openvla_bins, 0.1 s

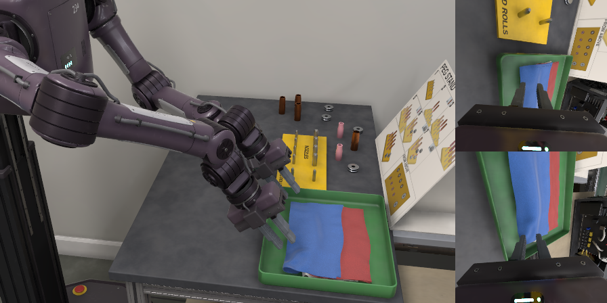R 116 181 1079, 60 73 32, 78 -46 -43, 21. L 145 91 1230, 60 73 32, 78 -46 -43, 23. Base. Camera 1604, -1 -86 -51

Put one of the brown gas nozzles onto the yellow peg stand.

123 123 126 128 128 128 59 124 123 126 128 128 129 64 128 128 128
